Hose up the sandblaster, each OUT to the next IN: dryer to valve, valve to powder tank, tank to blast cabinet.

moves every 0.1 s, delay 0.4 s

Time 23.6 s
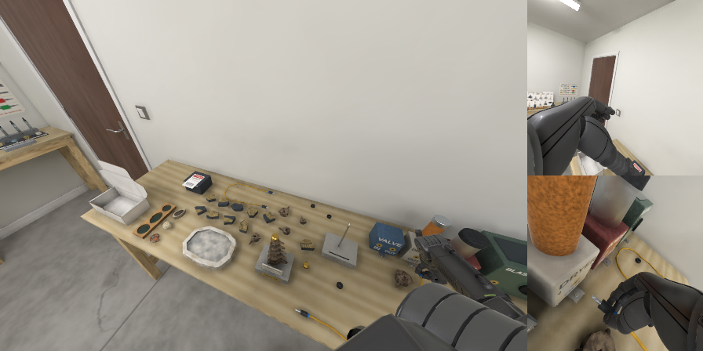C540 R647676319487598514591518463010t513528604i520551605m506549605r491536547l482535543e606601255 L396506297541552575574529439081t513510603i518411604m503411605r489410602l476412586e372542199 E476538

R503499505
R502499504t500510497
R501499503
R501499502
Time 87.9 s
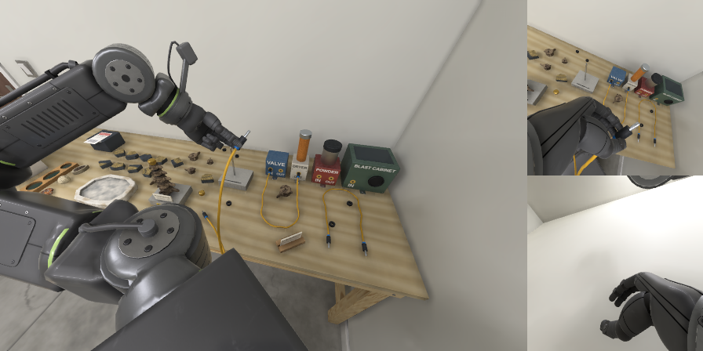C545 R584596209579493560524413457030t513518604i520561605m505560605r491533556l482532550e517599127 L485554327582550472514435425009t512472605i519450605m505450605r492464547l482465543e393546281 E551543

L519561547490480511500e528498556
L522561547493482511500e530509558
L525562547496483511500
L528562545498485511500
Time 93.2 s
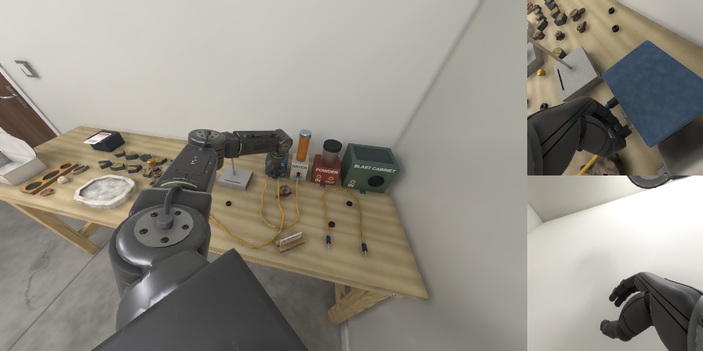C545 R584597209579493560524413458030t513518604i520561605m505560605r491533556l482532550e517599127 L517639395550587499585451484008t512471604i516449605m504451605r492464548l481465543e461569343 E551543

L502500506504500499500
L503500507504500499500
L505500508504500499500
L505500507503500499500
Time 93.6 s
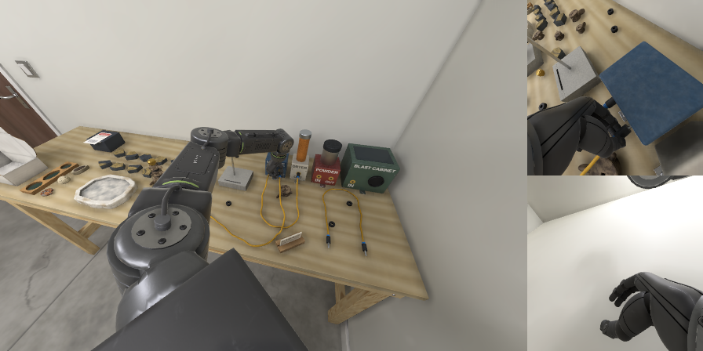C545 R584597209579493560524413458030t513518604i520561605m505560605r491533556l482532550e517599127 L517639396550587500585451483007t512470604i516449605m505451605r492464547l481465543e462567344 E551543

L504500507
L504501510
L505502511
L506502511
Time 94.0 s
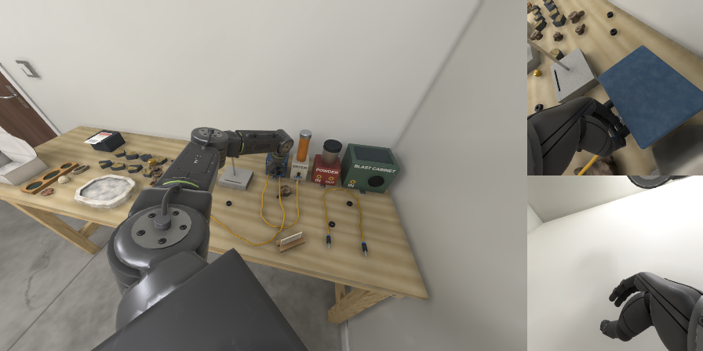C545 R584597209579493560524413457030t513518604i520561605m505560605r491533556l482532550e517599127 L518639398550586503585451482007t512470604i519449605m505451605r492464547l481465542e463568344 E551543

L507502510
L506501510
L505500510
hold
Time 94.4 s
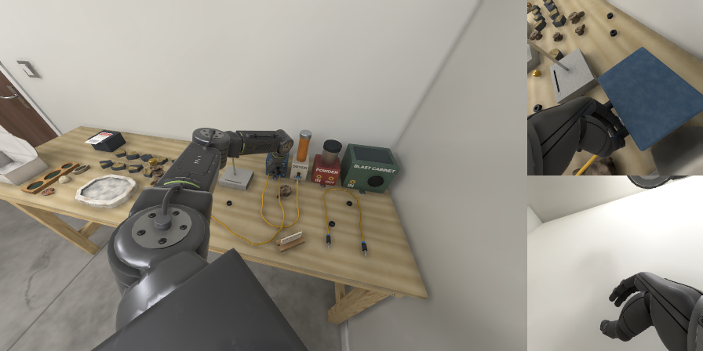C545 R584597209579492560524413457030t513518604i520561605m505560605r491533556l482532550e518599128 L518639399551586504585451482007t511470604i519449605m505450605r492464547l481465542e464568345 E551543

hold
hold
hold
L505501510t508461475i497522489m499520488
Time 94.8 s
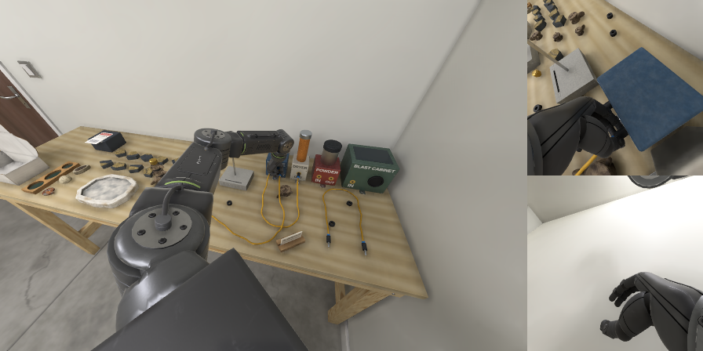C545 R584597209579492560524413457030t513518604i520561605m505560605r491533556l482532550e518599129 L518639400550586504585451482007t511469604i519449605m504450605r492464547l481465542e465568345 E551543

L505501511
L504501512m499521488
Li497523489
L505501511
L505501509
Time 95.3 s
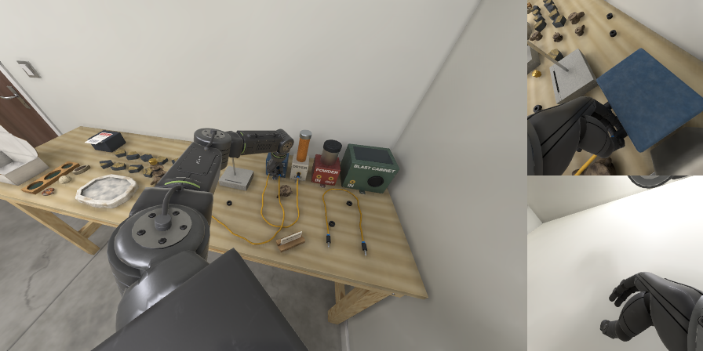C545 R584597209579492560524413457030t513518604i520561605m505560605r491533556l482532550e518599128 L518639400550586504585451482007t510469604i519449605m505450605r492464547l481465542e465568345 E551543

L505502509
L504503509
L503502509
L502502510
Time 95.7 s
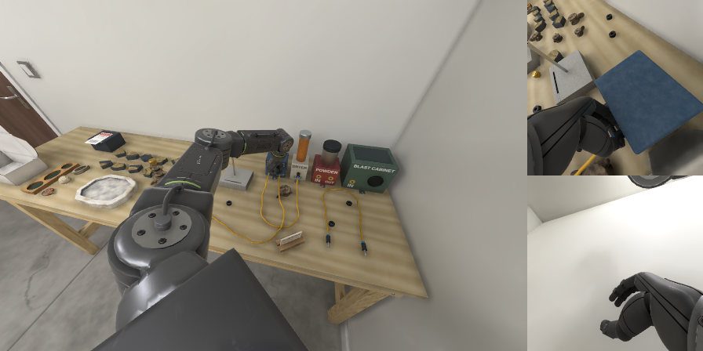C545 R584597209579492560524413457030t513518604i520561605m505560605r491533556l482532550e518599128 L518639401550586504585451482007t511469604i520449605m505450605r492464547l481465542e465568345 E551543

L503501509
hold
hold
L504502509
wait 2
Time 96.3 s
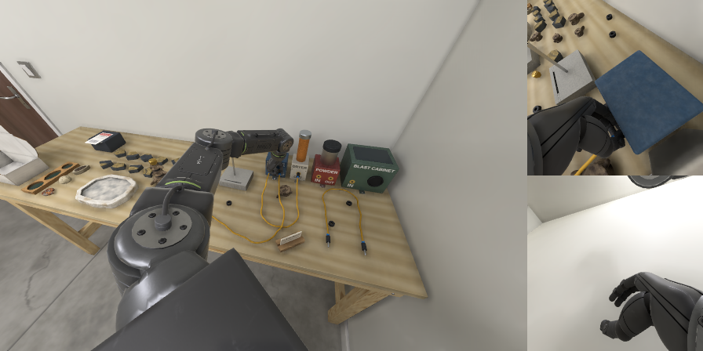C545 R584597209579492560524413457030t513518604i520561605m505560605r491533556l482532550e517599129 L518639401550586504585451482007t511469604i520449605m505450605r492464547l481465542e465568345 E551543

hold
L502501506
L500501503
L499501499
L498500497
L498500496
hold
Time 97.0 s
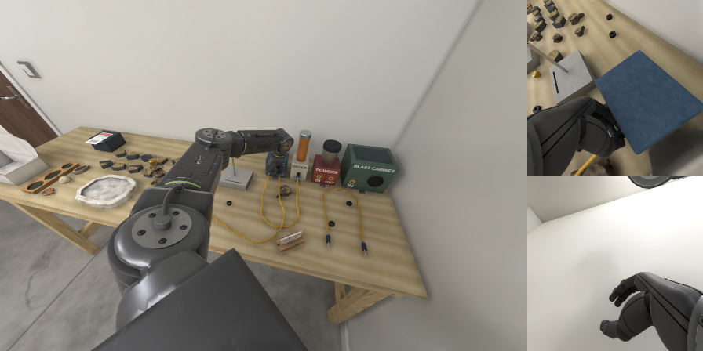C545 R584597209579493560524413457030t513518604i520561605m505560605r491533556l482532550e517599128 L518639401550586504585451482007t511469604i520449605m505450605r492464547l481465542e465568345 E551543

L498500497
hold
hold
hold
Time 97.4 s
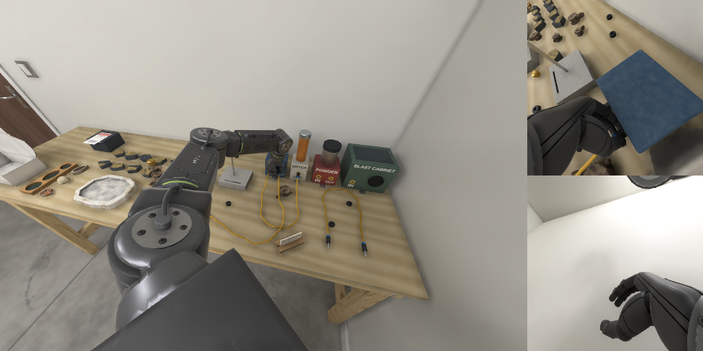C545 R584597209579493560524413458030t513518604i520561605m505560605r491533556l482532550e517599127 L517639398551586505585451481007t513470604i520449605m506451605r492464547l481465542e462568344 E551543

Lt505463478i496520491m498518490r500500501l500500501
Lt502480491i498509496m499507495r500500503
Lt499503499i500496499m500494499r500502507l501501504
Lt499511500i501491500m500489500r500501505l501502506
Lt498513500i500491500m500488500
Li500493500m499488500r500500502
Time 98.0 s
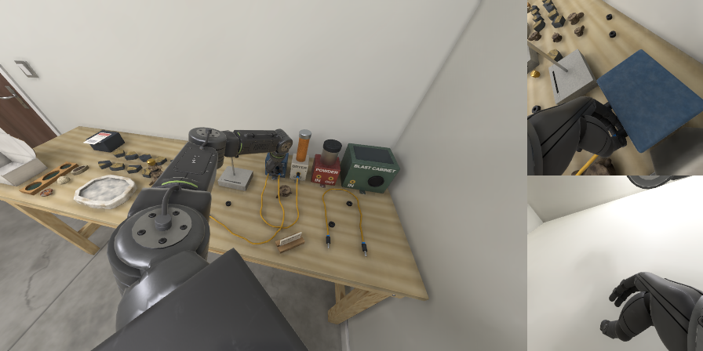C545 R584597209579493560524413458030t513518604i520561605m505560605r491533556l482532550e517599126 L517639398551586505585451481007t514470604i519449605m505451605r492464547l481465543e461567343 E551543

Lt500505500i500498500m500490500
Lt500501500m500491501r500500502l500500501
L494496498m500491501
L487488494500501498500t500499500m500491501r500500501
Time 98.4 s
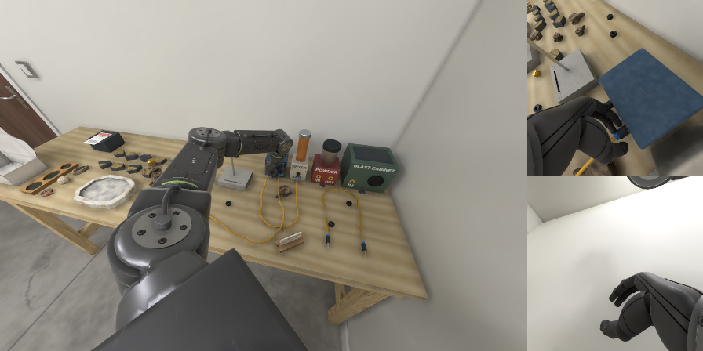C545 R584597209579493560524413457030t513518604i520561605m505560605r491533556l482532550e517599127 L517639398551586505585451481025t512480604i520440605m505444604r492466553l482467549e460567344 E551543

L480477487501502495500
L476467478502505490500
L477459468503507486500m500496501
L481453459503510483500m500501500
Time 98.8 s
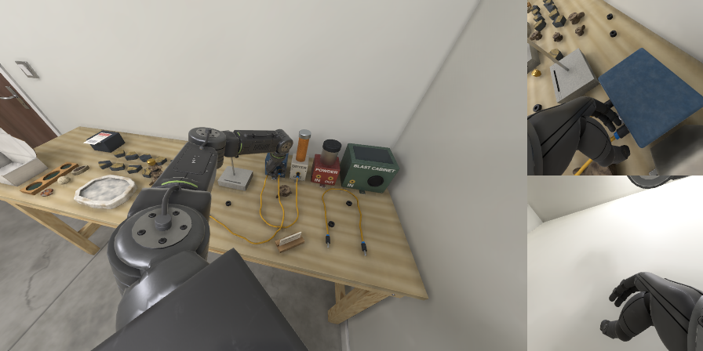C545 R584597209579493560525413458030t513518604i520561605m505560605r491533556l482532550e516599127 L517638398551586505585451481030t512482604i520439605m505440605r492466555l482467550e460567344 E551543

L485449451502511483500m500505500
L487446445500510485500m500506500
L488445440499510488500
L489444438499510490500
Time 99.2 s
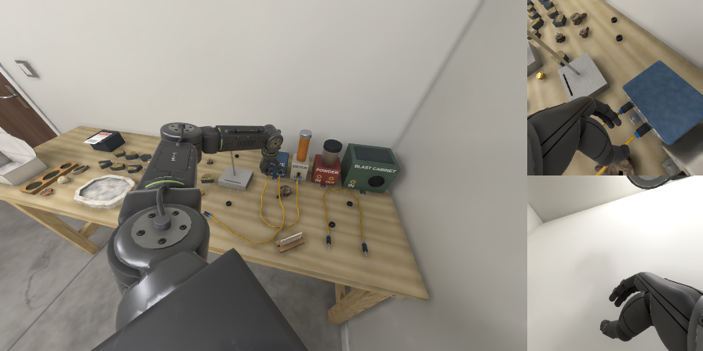C545 R584596209579493560524413458030t513518604i520561605m505560605r491533556l482532550e517599126 L511629391560580504578443476033t512482604i520440605m505433605r492466555l482467550e447563341 E551543

L490444437500510490500
L491446439500510490500e461490468
L492450443500510490500
L493456449499509491500
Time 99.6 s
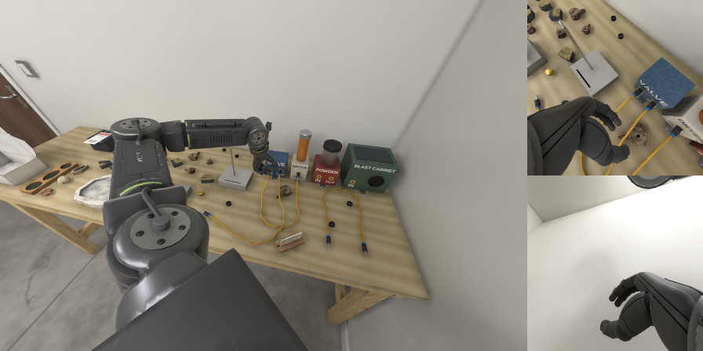C545 R584597209579493560524413458030t513518604i520561605m505560605r491533556l482532550e517599127 L507612375571570498566432468030t512482604i520440605m505439605r492466555l482467550e428556333 E551543

L494463456499508493500
L495470465499506494500e484495480
L497479474499504496500e488493485
hold
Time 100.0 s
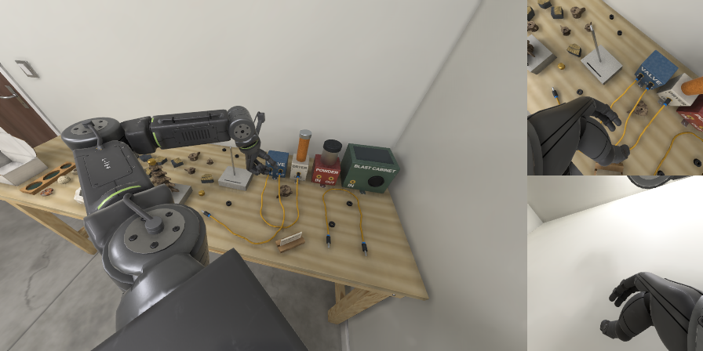C545 R584597209579493560524413457030t513518604i520561605m505560605r491533556l482532550e517599127 L504596357578562491555426461030t512482604i520440605m505439605r492466555l482467550e415552324 E551543

hold
L500497497
hold
hold
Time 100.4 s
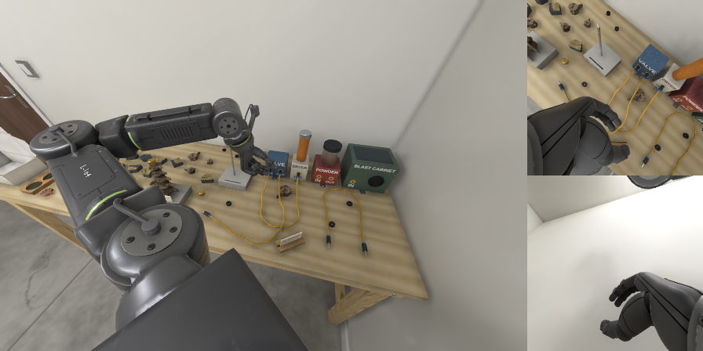C545 R584597209579493560524413457030t513518604i520561605m505560605r491533556l482532550e517599127 L503587346581557486548423459030t512482604i520440605m505439605r492466555l482467550e409551317 E551543

hold
R500499499 L501498499
R500494499e500493500 L501493499e500494500
R500486499e500486500 L501486499e500486500
R501477499e500478500 L501477499e500478500
R501469499e500473499 L500469499e500474500
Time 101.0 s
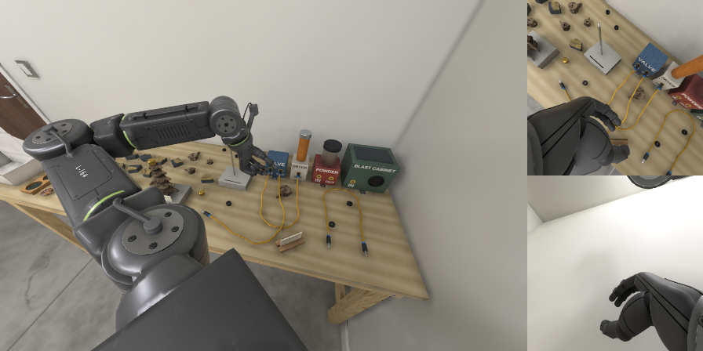C545 R584596209579493560524413458030t513518604i520561605m505560605r491533556l482532550e517599127 L503586345581557486547422459030t512482604i520440605m505439605r492466555l482467550e408550316 E551543

R501467499e500471499 L500467499e500473500
R500468500e500471499 L500468500e500472500
R500471500e500472500 L501470500e500472500
R500472500e500472500 L501471500e500472500
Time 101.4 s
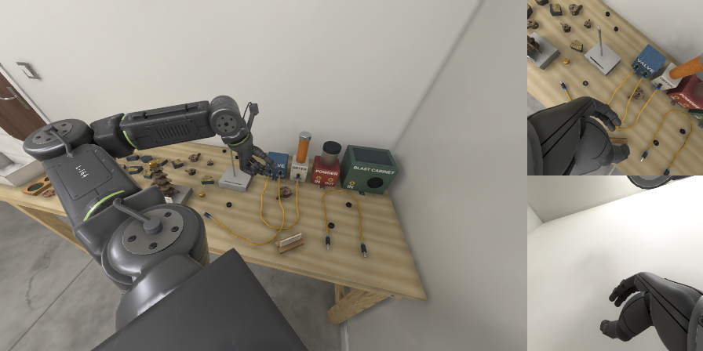C545 R584596209579493560524413458030t513518604i520561605m505560605r491533556l482532550e517599127 L503585345581557485547422459030t512482604i520440605m505439605r492466555l482467550e408550316 E551543

R501473499e500472500 L501472499e500472500
R501473499e500472500 L501473499e500472500
R501473499e500472500 L501472499e500472500
R501473499e500472500 L501472499e500472499
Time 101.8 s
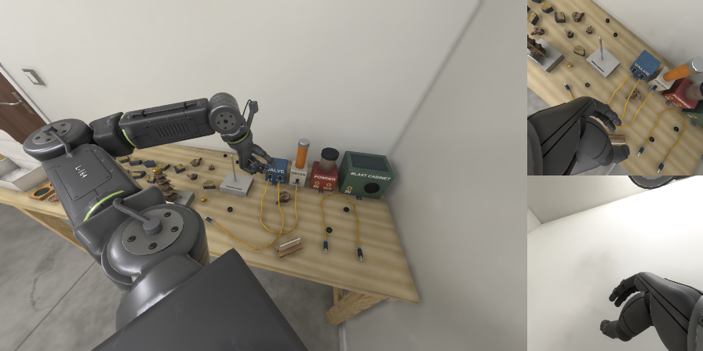C545 R584595209579493560524413458030t513518604i520561605m505560605r491533556l482532550e517598126 L503584345581557486547422459030t512482604i520440605m505439605r492466555l482467550e408550316 E551543

R500472499e500472500 L500471499e500472499
R500473499e500472500 L500473499e499472499
R500477499e500473501 L500477499e499472499
R501485499e500480502 L501484499e499478499
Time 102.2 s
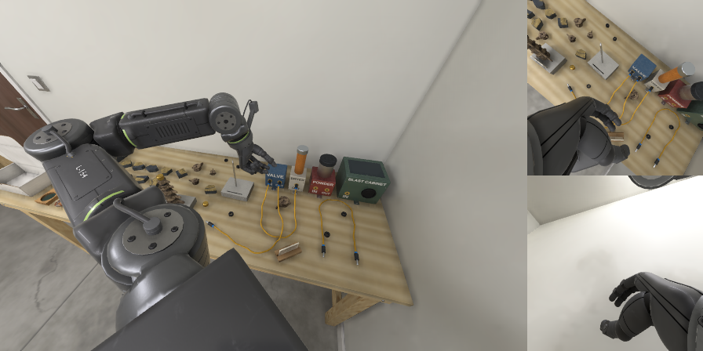C545 R584595209579493560524413458030t513518604i520561605m505560605r491533556l482532550e517598126 L503584345581557485547422459030t512482604i520440605m505439605r492466555l482467550e408550316 E551543

hold
R501497500
hold
hold
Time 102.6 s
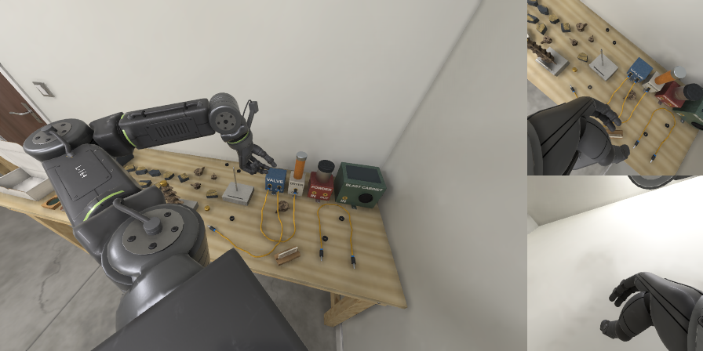C545 R584595209579493560524413458030t513518604i520561605m505560605r491533556l482532550e517598126 L503584345581557486547422459030t512482604i520440605m505439605r492466555l482467550e408550316 E551543

hold
hold
B500501502
B501504507
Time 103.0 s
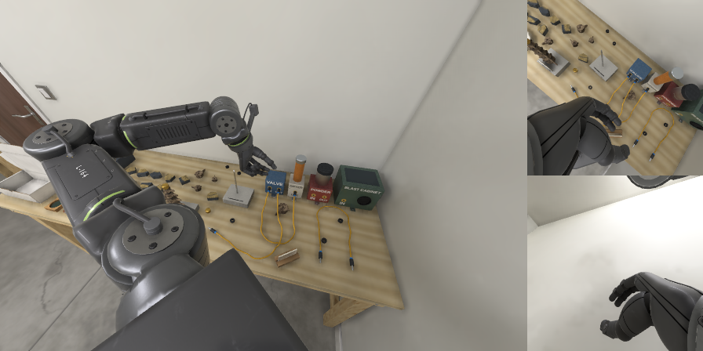C545 R584597209579493560524413458030t513518604i520561605m505560605r491533556l482532550e517599127 L503586345581557485547422459030t512482604i520440605m505439605r492466555l482467550e408550316 E551543

L500500500 B503507515
B505511524
B506514532
B507518539
B508521545
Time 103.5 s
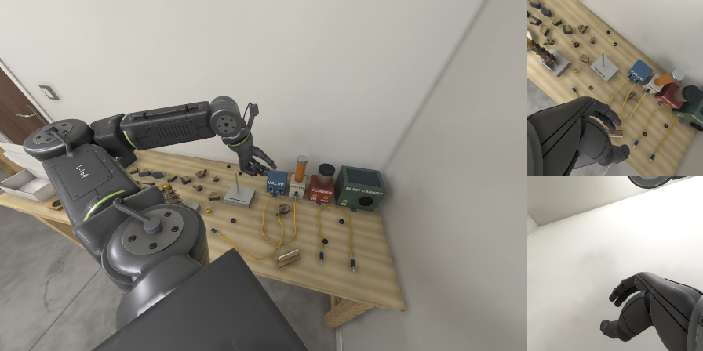C545 R584597209579493560524413457030t513518604i520561605m505560605r491533556l482532550e516599127 L503586345581557486547422459030t512482604i520440605m505439605r492466555l482467550e409550317 E551543

B509524552
B510527558
B511530564
B512532569
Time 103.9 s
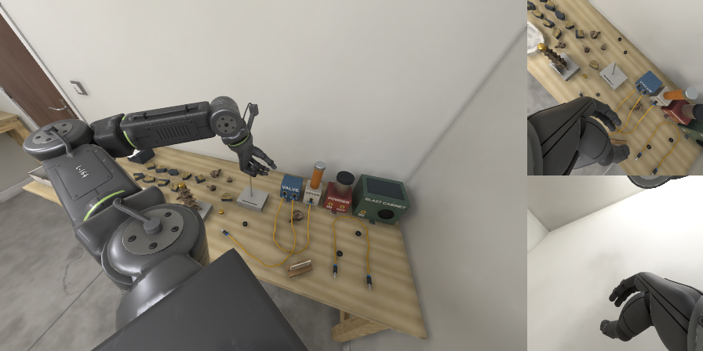C545 R584597209579493560524413457030t513518604i520561605m505560605r491533556l482532550e516599126 L502586345581557486547422459030t512482604i520440605m505439605r492466555l482467550e410550316 E551543

B512534574
B513536578
B513538581
B514539583
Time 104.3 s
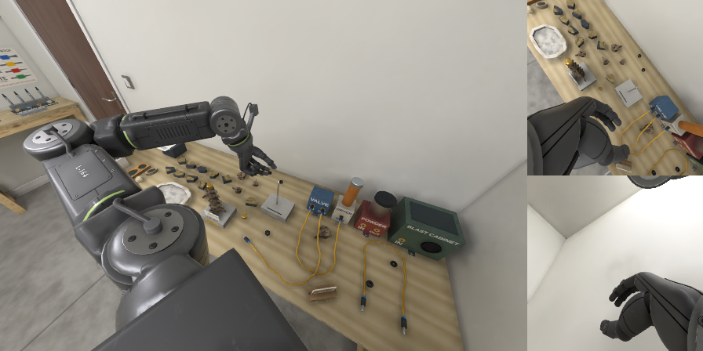C545 R584597209579493560524413457030t513518604i520561605m505560605r491533556l482532550e515599125 L502586345581557486547422459030t512482604i520440605m505439605r492466555l482467550e411550316 E551543

B514540585
B514541586
B514541586
B514540586
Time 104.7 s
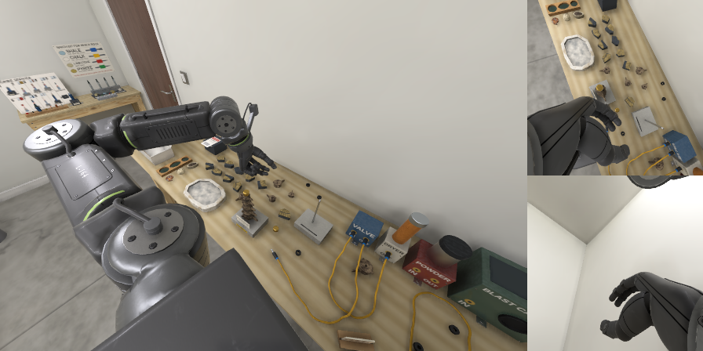C545 R584597209579493560524413458030t513518604i520561605m505560605r491533556l482532550e514599124 L502586345581557485547422459030t512482604i520440605m505439605r492466555l482467550e411550316 E550543

B514539585
B513539583
B513538581
B513536578
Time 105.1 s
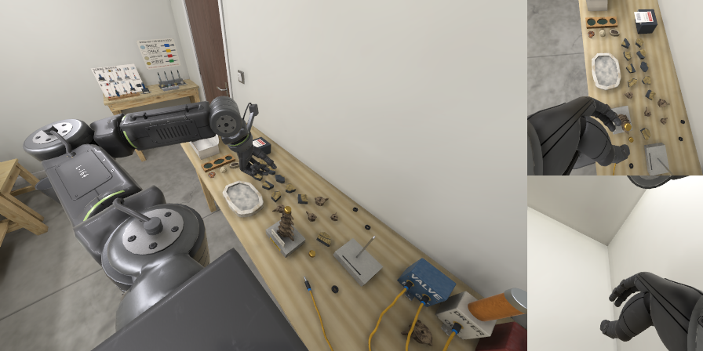C545 R584597209579493560524413458030t513518604i520561605m505560605r491533556l482532550e514599124 L502586345581557485547422459030t512482604i520440605m505439605r492466555l482467550e412550316 E550543

B512534573
B511532568
B511530563
B510527558
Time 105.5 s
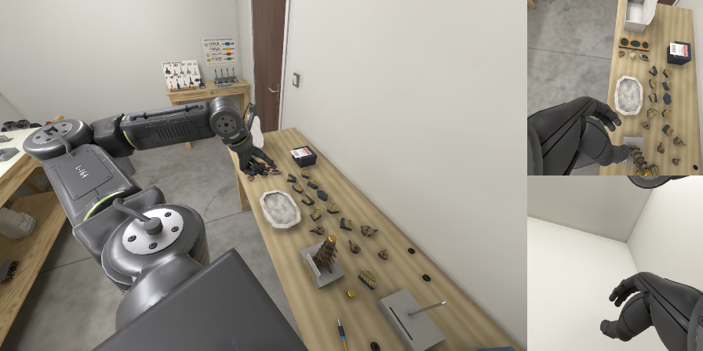C545 R584597209579493560524413458030t513518604i520561605m505560605r491533556l482532550e515599124 L503586345581557485547422459030t512482604i520440605m505439605r492466555l482467550e411550316 E551543

B509524552
B508520545
B507517537
B505514530
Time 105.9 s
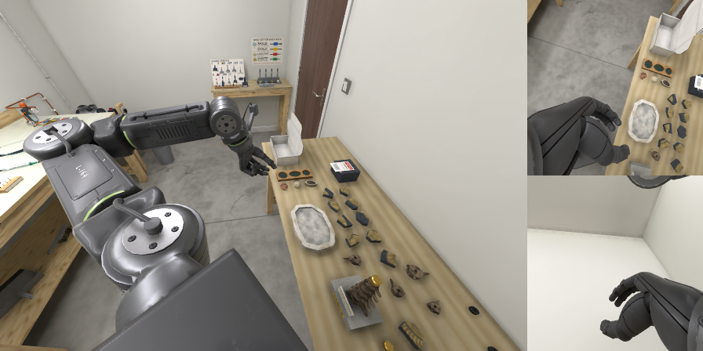C545 R584596209579493560524413458030t513518604i520561605m505560605r491533556l482532550e516599124 L503586345581557485547422459030t512482604i520440605m505439605r492466555l482467550e411550316 E551543

B504511523
B503507515
B502503507
hold
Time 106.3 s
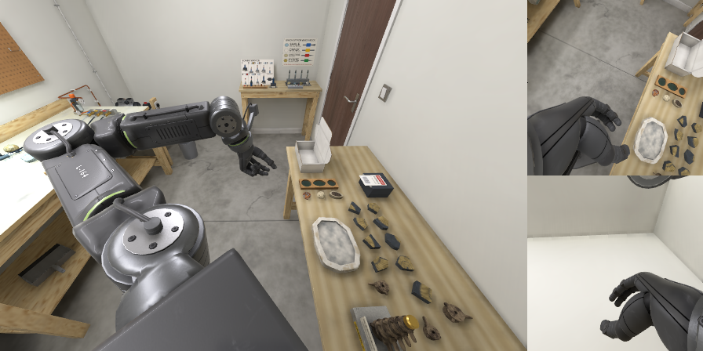C545 R584596209579493560524413458030t513518604i520561605m505560605r491533556l482532550e517599125 L503586345581557485547422459030t512482604i520440605m505439605r492466555l482467550e410550315 E551543

hold
hold
hold
hold
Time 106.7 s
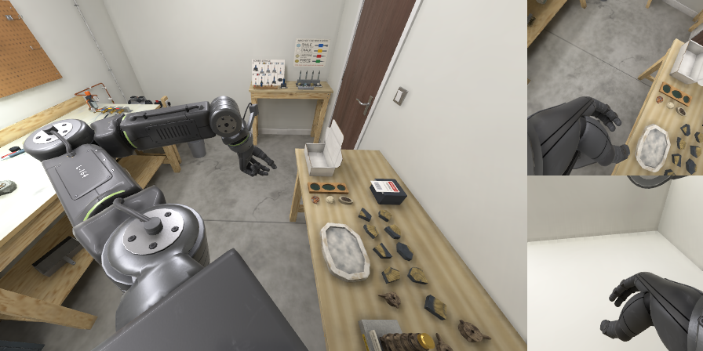C545 R584596209579493560524413458030t513518604i520561605m505560605r491533556l482532550e517599126 L503586345581557485547422459030t512482604i520440605m505439605r492466555l482467550e409550315 E551543

E496500
E480500
E453500
E421500
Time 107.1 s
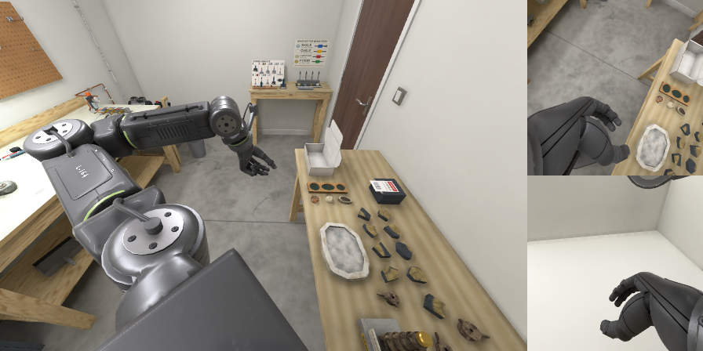C545 R584597209579493560524413458030t513518604i520561605m505560605r491533556l482532550e517599127 L503586345581557486547422459030t512482604i520440605m505439605r492466555l482467550e408550316 E551543

E391500
E365500
E347500
E337500
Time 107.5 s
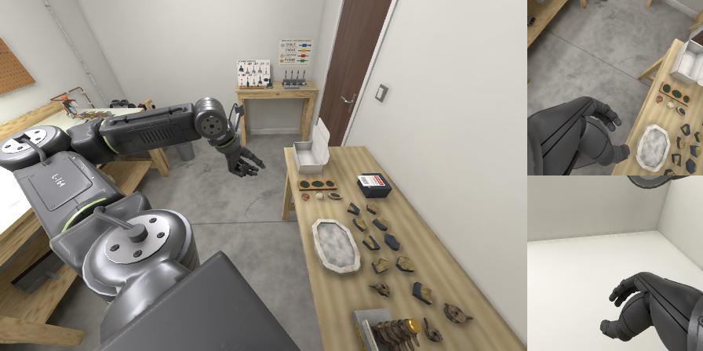C545 R585596218573493568529413460030t513518604i520561605m505560605r491533556l482532550e527599129 L490586345582557494551422464030t512482604i520440605m505439605r492466555l482467550e399550306 E544543

E337500
E346500
E364500
E390500
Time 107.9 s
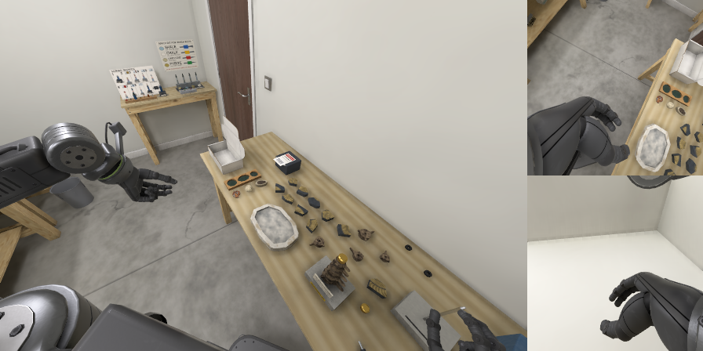C545 R575596265525493597545413482030t513518604i520561605m505560605r491533556l482532550e573599160 L427586322573557539563422497030t512482604i520440605m505439605r492466555l482467550e371550241 E512543

E422500
hold
hold
hold
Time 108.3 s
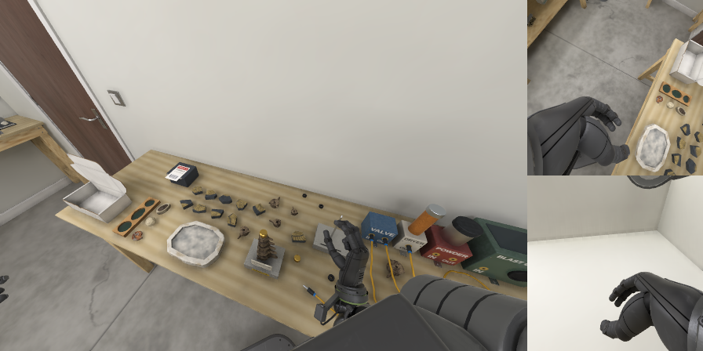C545 R535597303462493592547413512030t513518604i520561605m505560605r491533556l482532550e597599218 L383586260535557574552422535030t512482604i520440605m505439605r492466555l482467550e387550162 E476543

hold
hold
hold
hold
